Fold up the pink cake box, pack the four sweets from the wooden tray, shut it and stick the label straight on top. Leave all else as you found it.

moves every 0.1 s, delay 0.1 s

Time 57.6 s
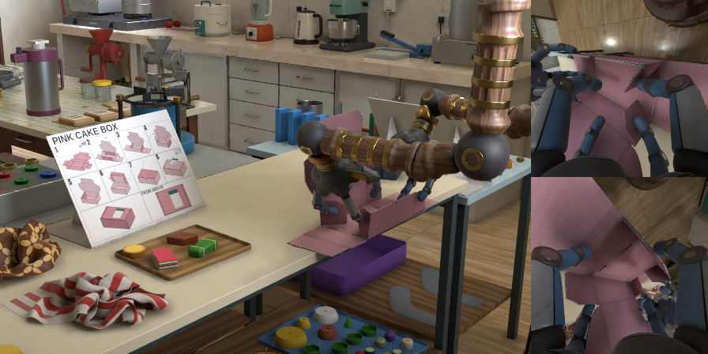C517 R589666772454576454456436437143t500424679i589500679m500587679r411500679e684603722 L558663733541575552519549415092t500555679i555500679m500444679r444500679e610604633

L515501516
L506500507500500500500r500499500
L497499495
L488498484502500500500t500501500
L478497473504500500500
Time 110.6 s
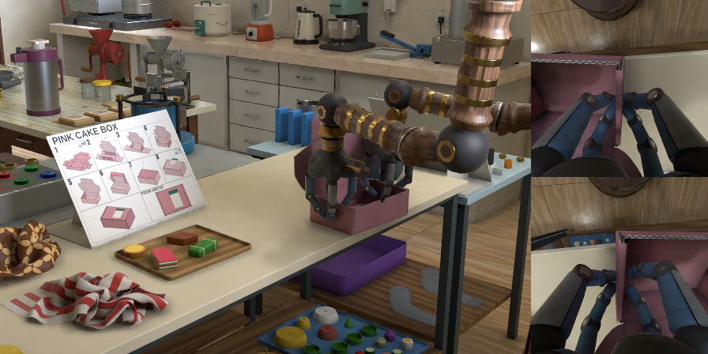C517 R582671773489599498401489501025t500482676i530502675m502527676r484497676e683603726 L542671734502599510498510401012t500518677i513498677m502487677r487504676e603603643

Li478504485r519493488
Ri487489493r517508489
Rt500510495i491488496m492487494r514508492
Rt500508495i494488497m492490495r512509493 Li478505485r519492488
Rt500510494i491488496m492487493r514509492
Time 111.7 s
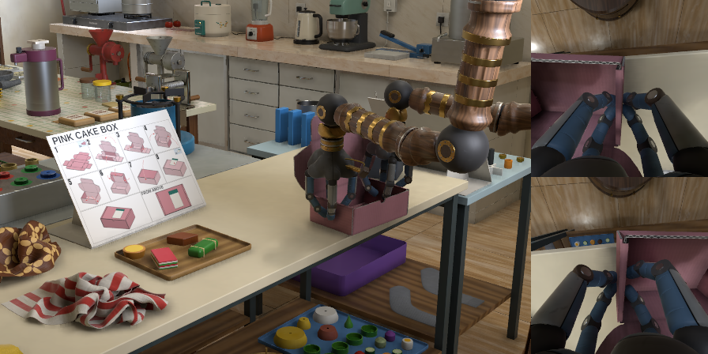C517 R583671774489599499401489502016t500486674i526497673m499521673r486498674e683603726 L542671734501599510498510401012t500518677i513498677m502487677r486504676e603603643

Rt500514491i484495492m496482490r525507483
L502500501i478508485r518488489
hold
Rt499514491i484496492r525506482
Lt501484490m495522485r518487488
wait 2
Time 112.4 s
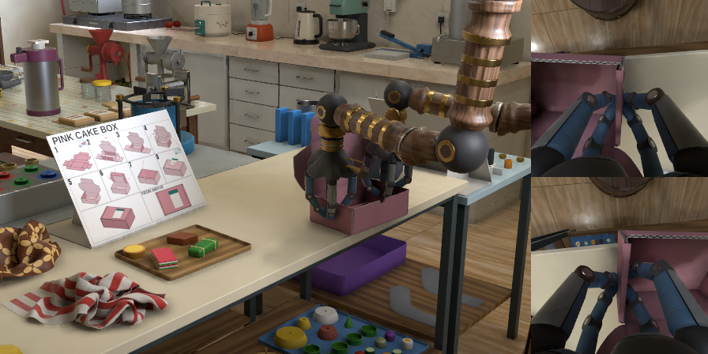C517 R583671774490599499401490502013t500487673i524496673m499520673r487498674e682603726 L542671734501600510498510401012t500518677i513498677m502487677r486504676e603603643

R499495498 L502495500i478509485r518486488
R499488498 L502488500
R500483498500500500500t499515491i484497492r526505482 L501483501t501484491i478510485r518485489
R500482499t499515491r526505481 L501483501500500500500
R497483501500499500500t499515491i484497492m496483490r526504481 L500483503
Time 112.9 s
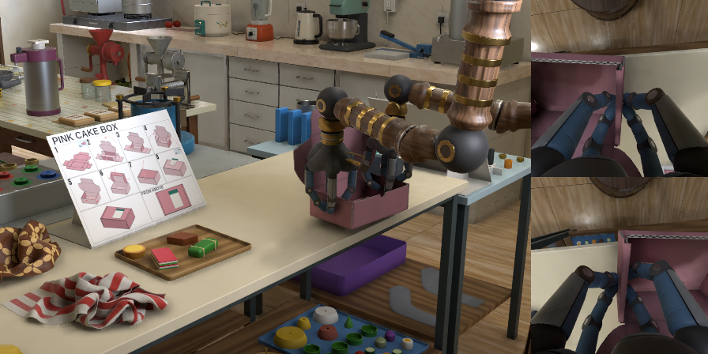C517 R583666773490600499400490502013t500487674i524497673m499520673r488498674e682603726 L542666734501600510498510401012t500518677i513498677m502487677r486503677e603603643

R495483505t499514490 L497482507500499500500
R491480509500499500500t499514490m497482490 L493477512500498500500t501484490i478511485m494523485r518484488
R487475513500498501500t498514490i485497492 L490470516500498500500
R486472515t498514490 L489466518500498499500
R486470515500498500500t498514490m497483490 L488465519500498499500
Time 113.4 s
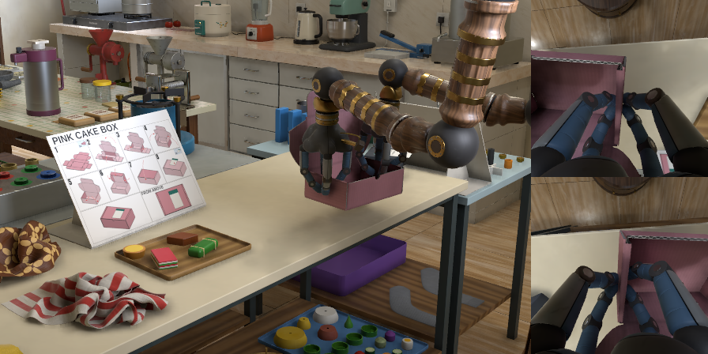C517 R578655779490599500401490500012t500488674i524498673m499519673r488498674e677602729 L537653740500600509500509400012t500518677i513499677m502486677r486503677e599602649

R485470515500497500500t498514490 L488465518501498500500
R485470515t498515490 L489464518501498500500t501484490i477512484m492523485
R486470515500498500500t498515490m497484490r526504480 L489464518500497499500
R485470515500498500500t498515490i486496492 L488464519500497499500
R485470515500498500500t498515490m497485491 L490469517t501483490
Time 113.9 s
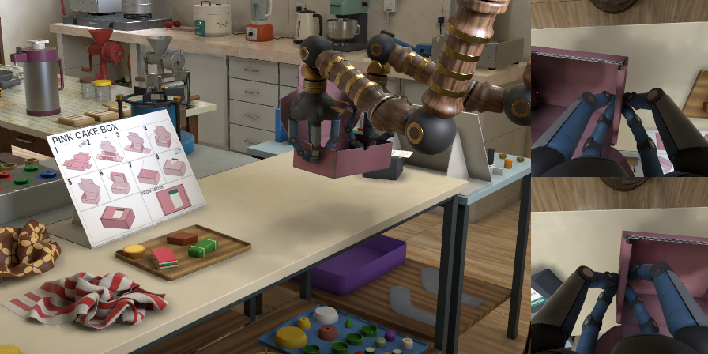C517 R571639788490600499401490496011t500488674i523499673m499519673r488498674e666599737 L530635749500600509505509400012t500518677i514499678m503486678r487503676e590598661

R485470515500498501500t498515490 L493476513501499500500t501483490m491523485r517485489
R487474512500498501500t498515489 L497485508501499500500t501483490
R490480508500498500500t498515489m497485491 Lt501483490m491523485
R494487504t498515490i487496493 Lt501483490i477512484
Rt498515490 Lt502483490
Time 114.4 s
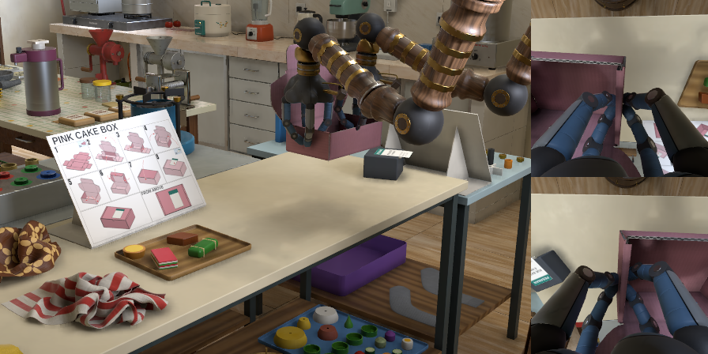C517 R564627796490600499401490493012t500488673i523498673m500519673r489498674e655595745 L526626753500600509506509401012t500518677i513499677m502487677r486503677e584594669

R499497499t498515490r526503480 Lt502483490i477513484r518484488
Rt498515490 L502499501t502483490
Rt498515490 Lt502483490
Rt497515490 Lt502483490m491523485 B502504500
Rt497515490 Lt502483490i477514484 B506513501
Rt497515490i488496493r527503479 Lt502483490 B512526502
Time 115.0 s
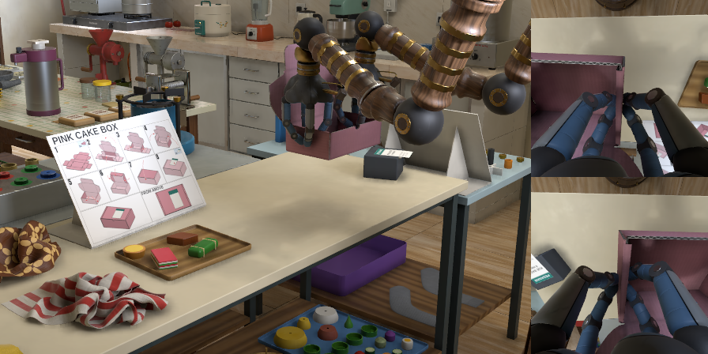C517 R564626796491600499401490493012t500488673i523498673m501519673r489498674e654594746 L526626753500600509506509401012t500518677i513499677m502487677r486503677e584594668

Rt497515490 Lt502483490 B518538503
Rt497515490 Lt502483490 B523547503
Rt497515490 Lt502483490 B525552503
Rt497515489 Lt502483489 B525554504
Rt497515490m496485491 Lt502483489 B523551504
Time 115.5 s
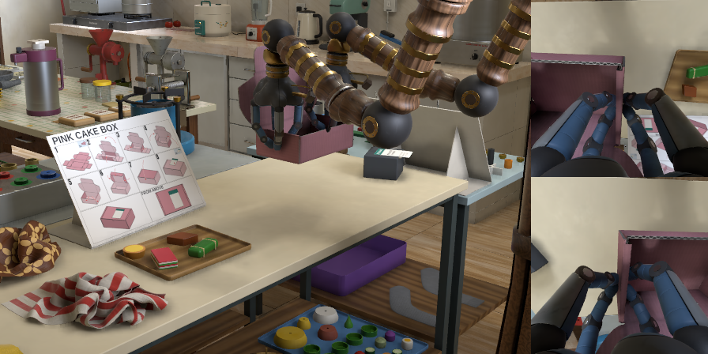C517 R536626784491600499401491492012t500488673i523498673m501519673r489498674e624594734 L499626741500600509508509401012t500518677i513499677m502487677r486503677e556594656

Rt497515489 Lt502483489 B520544503
Rt497515489 Lt502483490 B516534502
Rt497515489 Lt502483490 B511523502
Rt497515489r527503478 Lt502483490 B505510501
Rt497515490i489496494 Lt502483489m490523485
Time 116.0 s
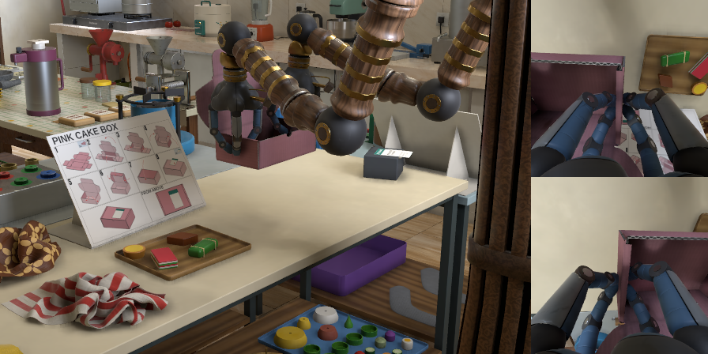C517 R516626774491600499401491491012t500488673i523498673m501519673r489498674e608594727 L479626731500600510508510401012t500518677i513499677m502487677r486503677e540594648

Rt497515490r528503478 Lt502483489
Rt497515490 Lt502483489
R498499497t497515490 Lt502483489
Rt497515490 Lt502483490
Rt497515490r528502478 Lt502483490
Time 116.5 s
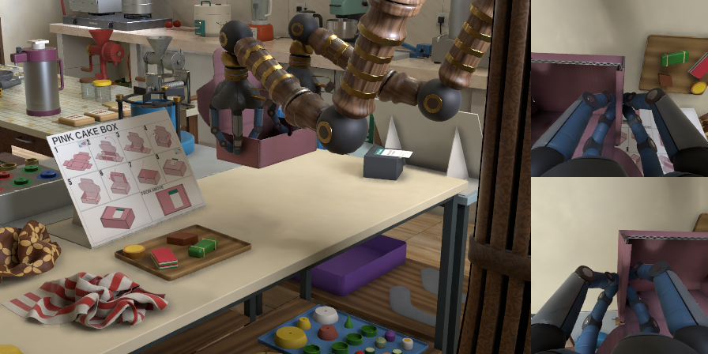C517 R517626775490600499401490491012t500488673i523498673m501519673r489498674e608594727 L480626732500600509508509401012t500518677i513499677m502487677r486503677e539594648

Rt497515490 Lt502483489
Rt497515490 Lt502483489
Rt497515489 Lt502482489
Rt497515489 Lt502483489i478514484
R500501498t497515489r528502477 L502502501t502483489
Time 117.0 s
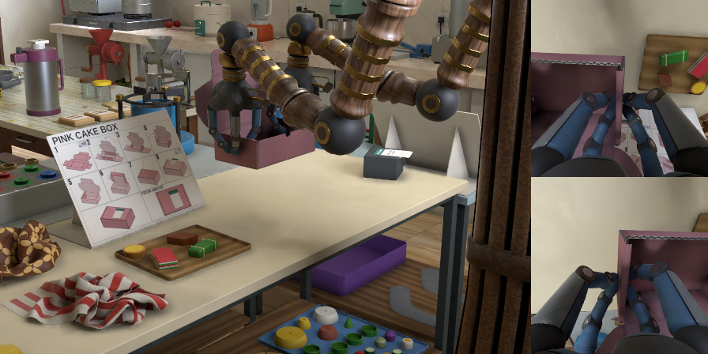C517 R516626775491600499401491491012t500488673i523498673m501519673r489497674e607594727 L479626732500600509508509401012t500518677i513499677m502487677r486503677e539594648

R499507498t496515489e498507502 L502507501t502483490e499507502
R499514498t496515490m495486492r528502478e497515502 L502514500t502482490e498515503
R499519498t496515490e497520501 L502520501t502482490e499520502
R500523499t496515490e499520501 L502524501t502482489m489523485e499520501
R500523498t496515490i490496495e499520501 L503524501t502482489r519484488e500520501
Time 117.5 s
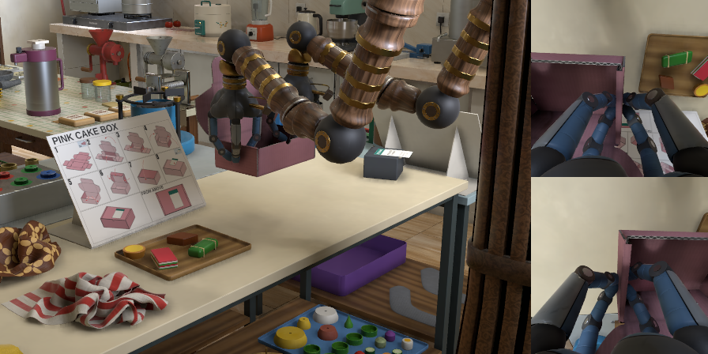C517 R516634775491600499401491491012t500488673i523498673m501519673r489497674e608602727 L479634732500600509508509401012t500518677i513499677m502487677r486503677e539602648

R500522498t496515489r528502477e499520501 L503522500t502482489e500520501
R500520498t496516490r528502478e498519501 L502520500t502482489e499519502
R500517498t496516489r529502477e497519501 L502518501t502482489e498519502
R499518498t496515489i490496494e498519501 L502519501t502482489e498519502
R499519498t497516489i492496495m497485491r523503483e498519502 L502520501t503482489e499519502
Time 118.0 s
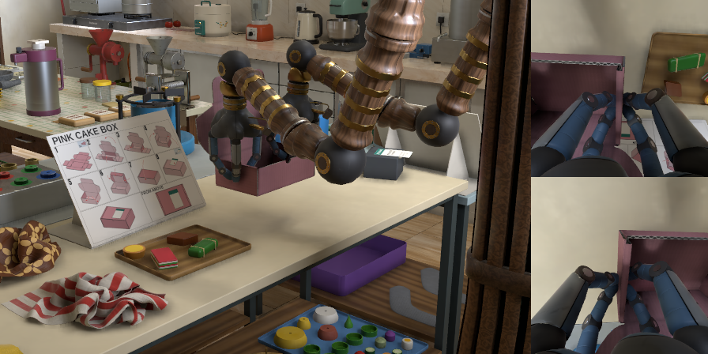C517 R516645775491600499401491491012t500488673i523498673m501519673r489497674e608611727 L480645732500600509508509401012t500518677i513499677m502487678r486503677e539612648

R500519498t497516489e498519501 L502519501t503482489e499519502
R500518498t497516489e498519501 L502519501t503482489e499519502
R500518498t497516489e498519502 L502518500t503482489e499519502
R499519498t497516489e498519501 L503519500t503482489e499519502
R499517498t497516489e497519501 L502518501t503482489e499519502
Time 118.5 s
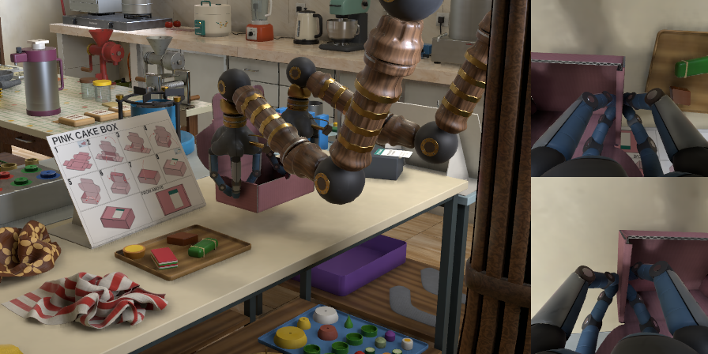C517 R516657775491600499401491491011t500488673i524498673m501519673r489498674e608625727 L479657732500600509508509401012t500518677i513499677m502487678r486503677e539625648

R500512498t496515490i490495495m494486492r529503477e496518502 L502514501t503482489i478514485e497518504
R500506498t497516489i492495495m496486491r523502483e496511502 L502506501t503482488e497511503
Rt497516489 Lt503482488
Rt497516489 Lt503482488
Rt497516489i492495496 Lt503482489m488523485
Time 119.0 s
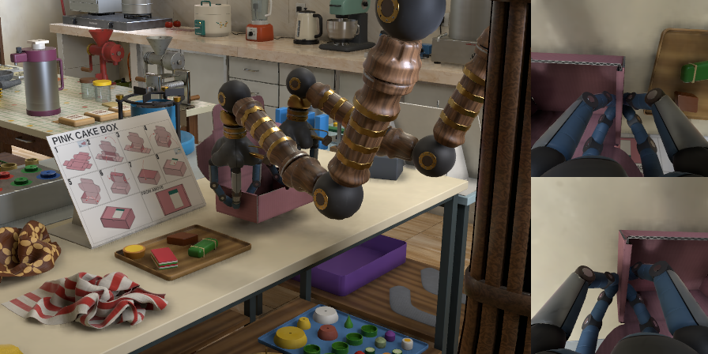C517 R516662775491600499401491491011t500488673i524498673m501519673r489497674e607630727 L479662732500600509508509401012t500518677i513499677m502487678r486503677e539630648

Rt497516489 Lt503482489
Rt497516489 L502500501t503482489
R499501499t497516489 L502502501t503482489
R499503499t497516489 L502504502t503482488
R499505499499499501500t497516489 L502506502501499499500t503482488
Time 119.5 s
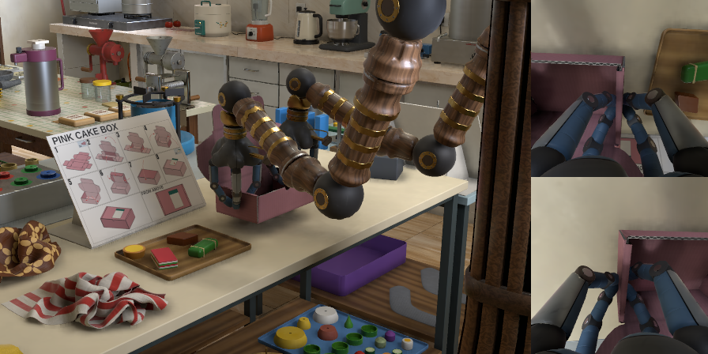C517 R516663775491600499401491491012t500488673i524498673m501519673r489497674e607630727 L479663732500600509508509401012t500518677i513499677m501487678r486503677e539630648

R499506500t497516489 L502507502t503482488m488523484
R499508499t497516489 L503508501t503482489
R499509499t497516489 L503510501t503482489
R500511498t497516489m495486492 L502512501t503482489
R500512498t497516489 L502513501t503482489
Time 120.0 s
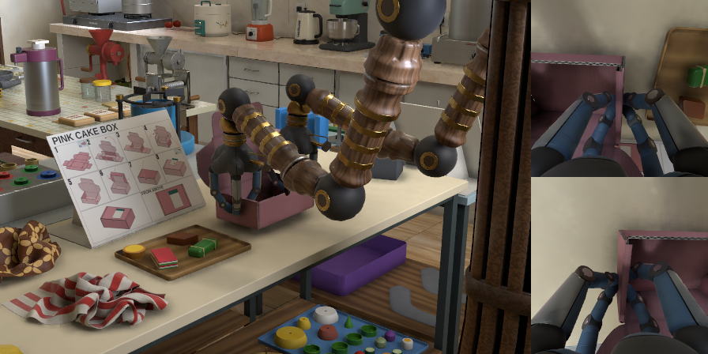C517 R516667776490600498401490491012t500488673i524498673m501519673r489497674e608630727 L480668732501600510509510401012t500518677i513499677m501487678r486503677e540631647

R500509498t497516489 L502510501t503482489
R500504498t497516489 Lt503482489
Rt497516489 Lt503482489
Rt497516489 Lt503482489
Rt497516489 Lt503482489
Rt497516489 Lt503482489
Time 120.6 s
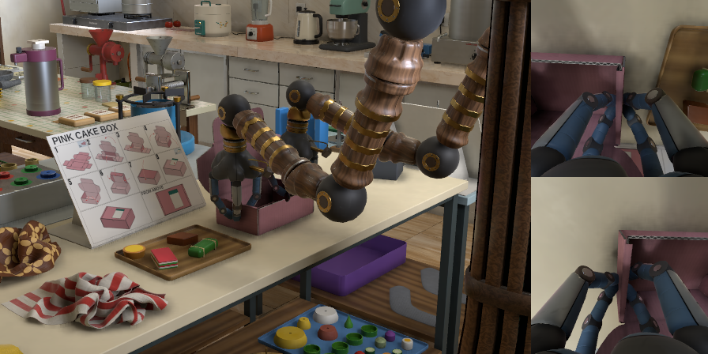C517 R516671775490600498401490490012t500488673i524498673m501519673r489497674e609631726 L480671732500600510509510401012t500518677i513499677m501487677r486503677e540631646

Rt497516489 Lt503482489
Rt497516489 Lt503482489
Rt497516489 Lt503482488m487523484r519484487
Rt497516489 Lt503482488
Rt497516489 Lt503483489i478511485m490522485r519487488
Rt498510494i496495498m494491495r518503488 Lt501491495i490504494m496511494r509496495
Rt498507496i500495500m493495497r514503491 Lt500500501i500500501m500500501r500500501
Rt498505497i501495501m493498499r511503493 Lt500501500i501500500m500499500r499499500
Rt498504498i501494501m493500500 Lt500501500i501500500m499498500r498498500
Rt498503498i502495500m494501500r510503493 Lt500501499i502500499m499498499r498498500
Rt498502499i502497500m495501500 Lt500502499i503500499m499497499r497498500
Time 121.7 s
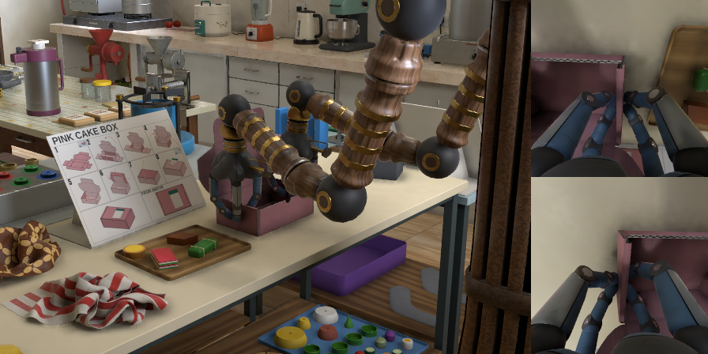C517 R516671775490599498401490490014t500487674i526497675m500521674r488498674e609631726 L480671732501600510509510401017t500522678i515499678m502485678r484505677e540631646

Rt498503498m496501500 Lt500510499i513501500m499486500r487496500
Rt499503499i501499500m497500500r512502492 Lt500518500i519501501m499481501r479495500
Rt499502499m497500500r511501492 Lt500525500i522501502m499478502r471494500
Rt500499501i500501500m497502501r507500495 Lt500520500i519501501m499481501r474496500
Rt500497501i501501500m498502501r500501500 Lt500507501r488499501
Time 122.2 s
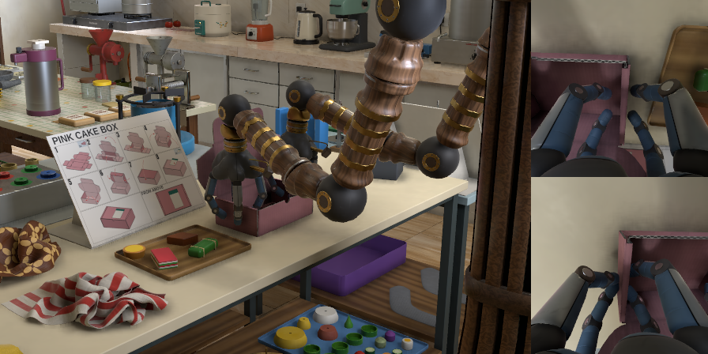C517 R516671775490599498401490490017t500487674i529497675m499524675r489499673e609631726 L480671732501599510509510401066t500548678i538500679m500462679r456499677e540631646

Ri501501501 Lt500498501i507500500r499501501
Rt500499501i498503500m501497499r501502500 Lt500495501
Lr503501501
Rt500501500i496502499m501495498r503501499 L502489499
Rt500502499i496500498m500495497r504501498 L503473497
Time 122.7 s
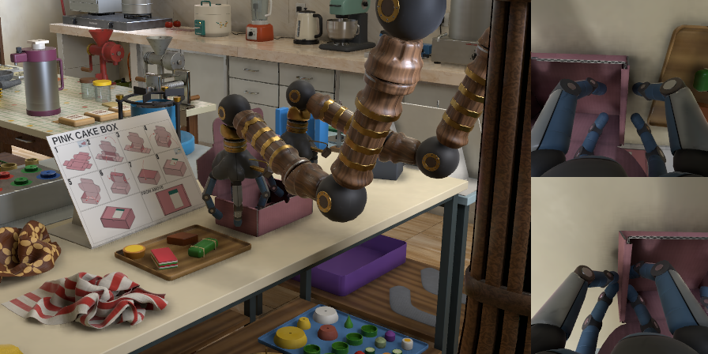C517 R516671775490599498401490490020t500485675i528500675m500525676r488499674e609631726 L480671732501599510509510401070t500545679i545500679m500456678r454500679e540631646

Rt500503499i496500498m500494497r506501497 L504470497501501500500r501500500
Ri496500498m500494497 L504479498501502500500
Rt500503499m500494498r506501497 L505486498500502501500
Rt500503499i496500499m499494498 L505487498501502501500
Rr506501497 L505487498501503501500e489499494
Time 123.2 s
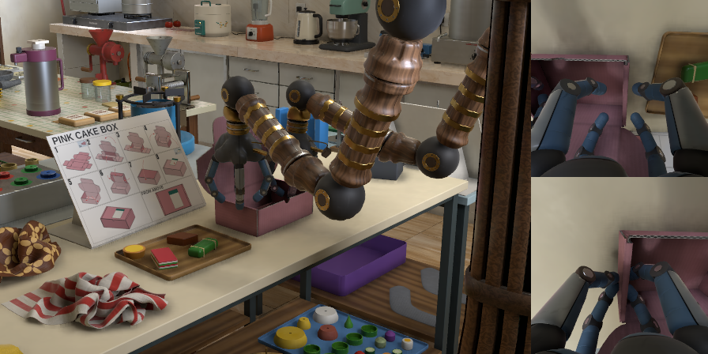C517 R516671775490599498401490490016t500487675i525501674m501522675r489499674e609631726 L482658732500599512507512401070t500545679i545500679m500455678r455500679e540631647

L515490498503509505500e497505483
Rm499494497 L529495497507517511500e519513473
Rt500503498r507501496 L540498498509522515500
L542498498510523516500
Ri497499498 L541498499510523515500
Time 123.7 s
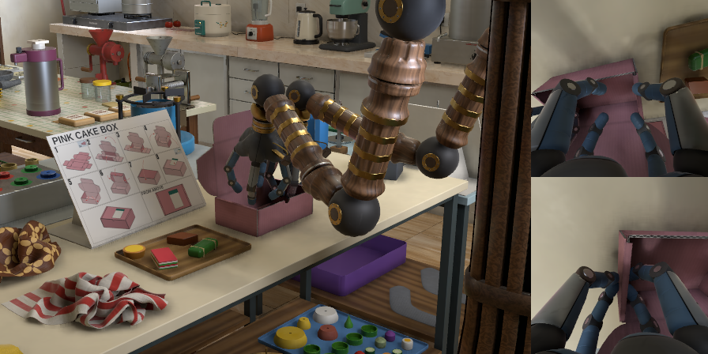C517 R516671775490599498401490490016t500487675i524501674m501522675r489499674e609631726 L497655731485595527472522407070t500545679i545500679m500455678r455500679e551637632

Ri497498499 L540499499509523515500
L539500498509522516500
L539500498510522516500
Rm498494498r507502497 L539501505508518512500
Rm498494497 L538504514506512508500
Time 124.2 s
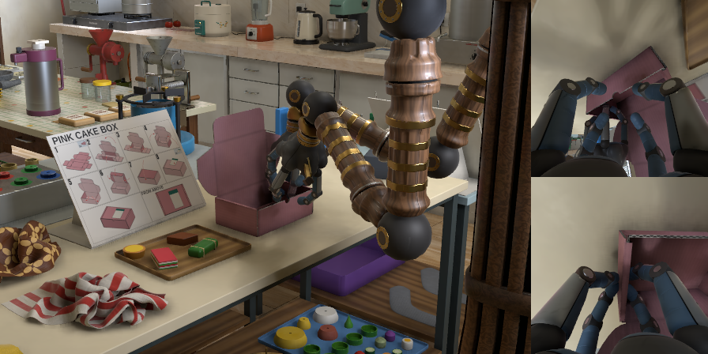C517 R516671775490599498401490491015t500487675i524501675m501522675r489499674e609631726 L518654733476583550431522431070t500545679i545500679m500455678r455500679e572640611

L536508523503506505500
Rr507502496 L535511529
L532511531
L528511530
L517510527501501499500
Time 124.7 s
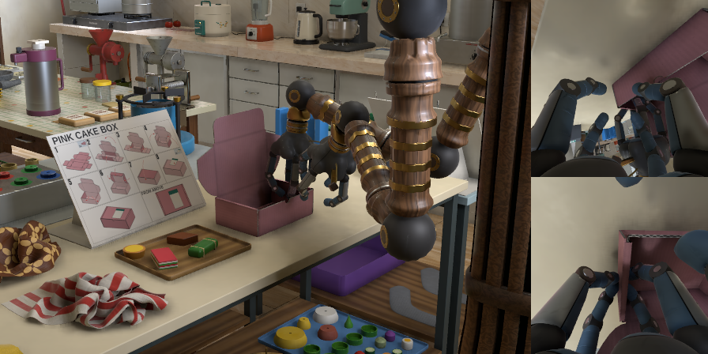C517 R516671775490599498401490490015t500487675i524500675m501522675r489499675e609631726 L535659747475581553427520435070t500545679i545500679m500455678r455500679e571640613

Rm497495497 L505510524
L499507515
R500499499 L499502505
hold
L500500499
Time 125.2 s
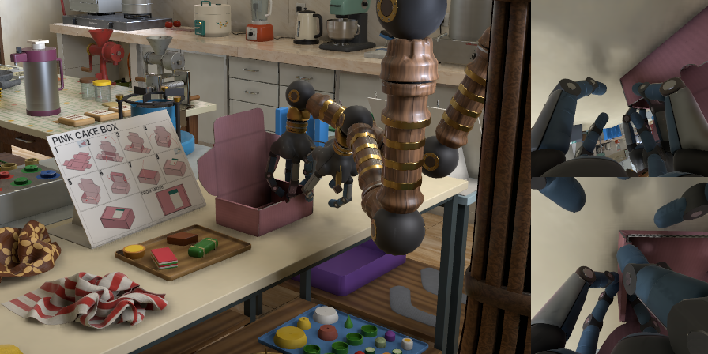C517 R516671775490599497401490490016t500487675i524500675m501522675r489499675e609631726 L537663756475580554426521436070t500545679i545500679m500455678r455501679e567640620

Lr500499500
Lr500498500
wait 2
L496505496498501500500
L493509494497501500500r499499500
L494511494
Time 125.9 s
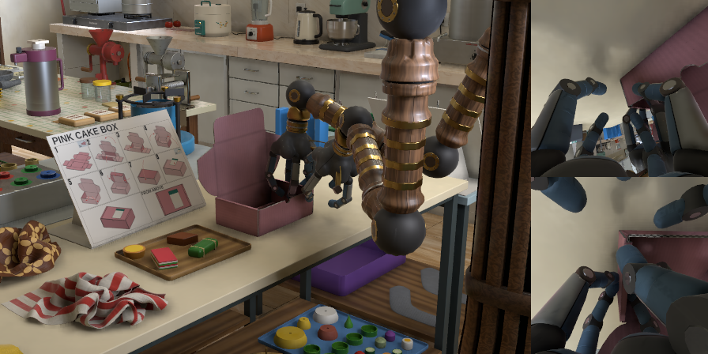C517 R516671775490599497401490490016t500487675i524500675m501522675r489499675e609631726 L537664755475580554426521436070t500545679i545500679m500455678r455499679e567640619

L497511496r500501500
L499513496
Rr508502495 L499515497
Ri498498499 L498514498r505505500
L499512499r507506501
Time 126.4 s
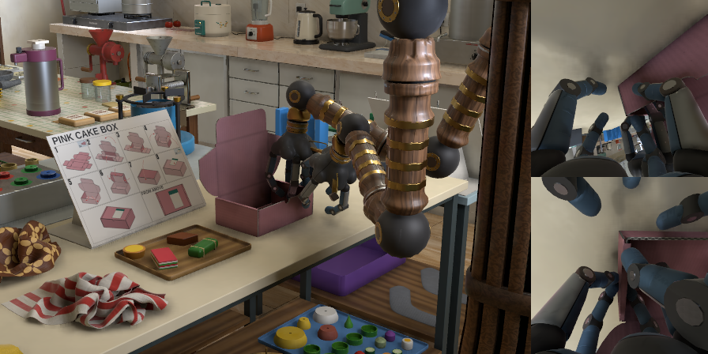C517 R516671775490599498401490491016t500487675i524501675m501522675r489499675e609631726 L535667754474579555425520436070t500545679i545500679m500455678r450495678e569640616

L500511500r508507501
Rm497495498 L501511501r509507501
Lr510508501
Lr511509501
Rm496494497 Lr512509500
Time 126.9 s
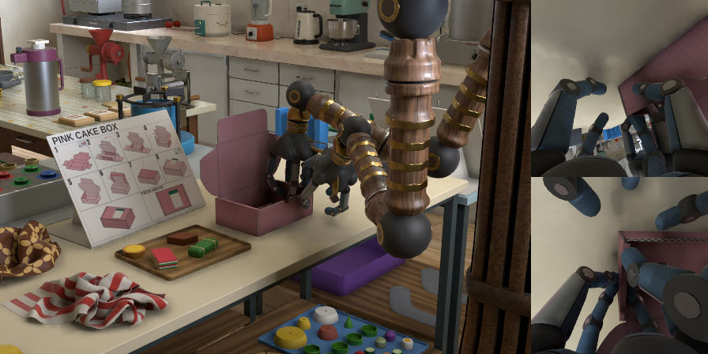C517 R516671775490599498401490490016t500487675i524500675m501522675r489499675e609631726 L535668754474579556425520436070t500545679i545500679m500455678r450497679e569640616

Lr512510500
Lr513510499
Lr514510499
hold
Lr515510498
L500510499r515511498
L502500497r516511497
Rt500502499i499499499m497496498r507501496 L504487493
Rt500501500m499499500r502500499 L500477476r515507496
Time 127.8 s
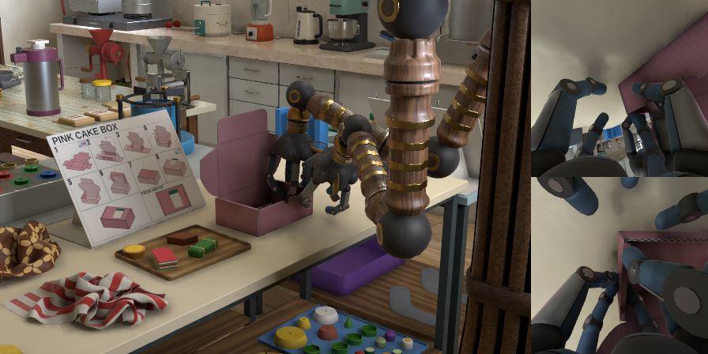C517 R516671775490599498401490490016t500487675i524500675m500522675r489499675e609631726 L536667754474579555425520437070t500545679i545500679m500455678r454503681e569640616

Rt500499500i501500500m500501500r499500500 L492472461498498497500t500497500i498500500m500502500r504496499
Rt500499500i501500500m500502500r498500500 L479478462497493493500t500495500i495500500m500504500r496492501
Rt500498500i502500500m499502500r498501500 L468485472496487488500r494492502
Rt500498500i503500500m499503500r497501500 L460489482496482485500t500499500i498500500m500501500r497496501
Rt500492501i507500501m499507501r491501501 L456491487496479483500t500499500i499500500m500502500r497498501
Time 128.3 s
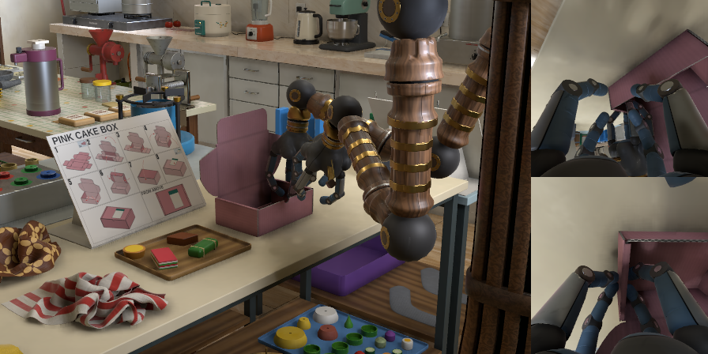C517 R516670775490599498401490490020t500485676i526501675m501524676r486499675e609631726 L526655738479585548438526426062t500540679i541500679m500459678r463501678e568640616

Rt500483502i515499503m500514502r479501502 L455491489495478482500i499500500
Rt500480502i518499503m500517502r478501503 L455491488495478482500
Rt500485502m500512502r483500503 L455491487496479483500
Rt500492501i506500501m500505501 L455492486496479483500r499500500
Rt500496501i500500501m500500501r496500501 L455495486495482483500
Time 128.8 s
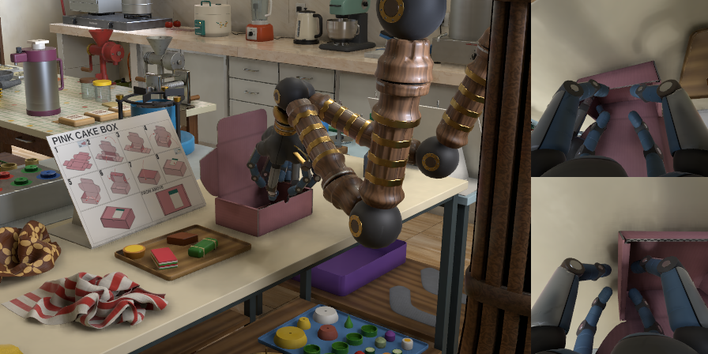C517 R516671775490599498401490490057t500464678i543500678m500541678r465500678e609631726 L504652732490593536479533408060t500539679i540500679m500460678r461500679e555638628

Ri497500501m500498500 L456498485494486484500
Ri496500501m500498500 L468501487496492489500
Ri496500500 L481502491497497495500
Rr499500500 L488502493498500497500
L489502494498500497500e485495501
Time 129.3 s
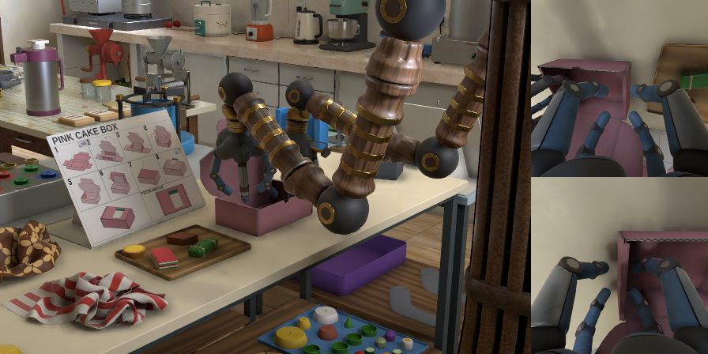C517 R516671775490599498401490490060t500460679i541500679m500540679r461500679e609631726 L485652725507596527507527404060t500539679i540500679m500460678r460500679e540634636

L488503494498500497500e480495496
L487503493498500497500e476495492
L487504493498500497500e475494491
L489503493498500497500e479494493
L495501496
